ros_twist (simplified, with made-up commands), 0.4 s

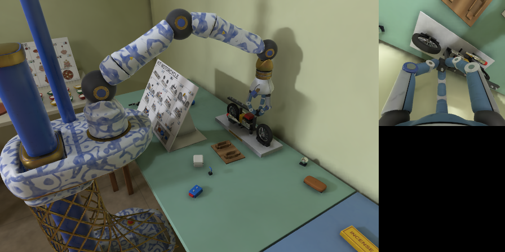R 633 -170 152, 1 0 -100, 2 100 0, 15, tips 0 -15 145, 15 8 146, -14 7 146. Base. Camera -49 -833 674, 40 74 -54, 87 -49 -3

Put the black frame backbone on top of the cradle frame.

twist: {linear: {x: -0.001, y: -0.012, z: -0.009}, angular: {x: 0.00, y: 0.00, z: -0.01}}
gripper: {position: 0.001}
thumb: {thumb_x: 0.000, thumb_y: 0.000, thumb_z: 0.000}
index: {index_x: 0.000, index_y: 0.000, index_z: 0.000}
middle: {middle_x: 0.000, middle_y: 0.000, middle_z: 0.000}
cmd_vel: {linear: {x: 0.000, y: 0.000}, angular: {z: 0.000}}
